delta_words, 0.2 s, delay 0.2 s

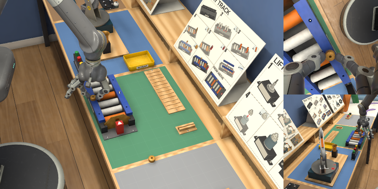R -191 1162 1241, -7 100 1, -98 -7 16, 21, tips 0 -24 176, 30 101 173, 0 20 178, -30 109 170. Base. Camera 1238, 1 68 73, 100 -1 0

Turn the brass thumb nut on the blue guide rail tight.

R up 1 ccw 3 open 2t500499500i500501500m500501500r500501500 B500500500
